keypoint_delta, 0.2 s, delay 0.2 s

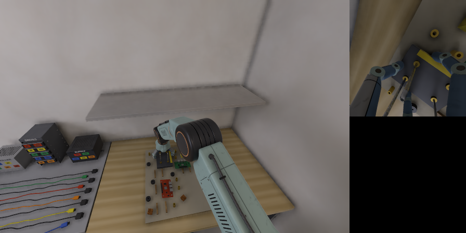R -76 699 615, -6 95 31, 17 32 -93, 77, tips 0 -18 149, 52 30 146, -53 30 146. Base. Camera 734, 0 57 83, 100 0 0

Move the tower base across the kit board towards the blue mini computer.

R530454477528511481494496504t500524487i448489487m552489488 B500500500
